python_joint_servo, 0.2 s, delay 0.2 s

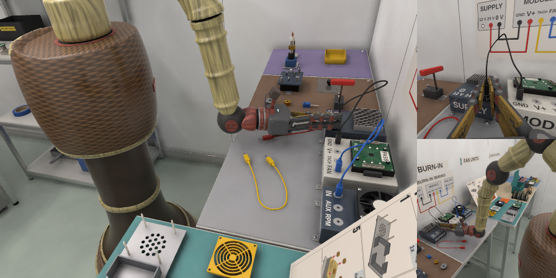R joints 30 50 71 49 158 78 1, 702 -265 77, 99 -15 -6, -14 -99 4, 11. Torso joints 424. Base. Camera 351 -932 541, 1 81 -58, 99 -8 -10
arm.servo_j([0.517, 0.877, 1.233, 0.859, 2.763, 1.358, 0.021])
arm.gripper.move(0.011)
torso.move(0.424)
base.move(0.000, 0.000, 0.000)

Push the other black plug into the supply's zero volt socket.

arm.servo_j([0.518, 0.870, 1.234, 0.866, 2.761, 1.352, 0.024])
arm.gripper.move(0.021)
